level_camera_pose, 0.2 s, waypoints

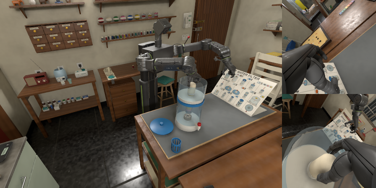R 315 459 841, 0 100 0, 76 0 65, 58, tips 13 4 104, 20 74 105, 6 74 105, -8 34 55, -18 33 50. L 662 506 1035, -1 100 0, -39 0 92, 34, tips 13 -7 93, 13 -71 93, 5 -37 62, -8 -34 56, -18 -33 50. Base. Camera 1570, -3 52 86, 100 7 0
R579615460500600500576500565058t500500500i500500500m500500500r500500500l500500500 L666627509499600500461500592034t500500500i500500500m500500500r500500500l500500500 B500500500

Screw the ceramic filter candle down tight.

R579615461499600500577501564049t500506500i500495500m499495500l501500499 L666627509500600500461500592034m500500499r500500499
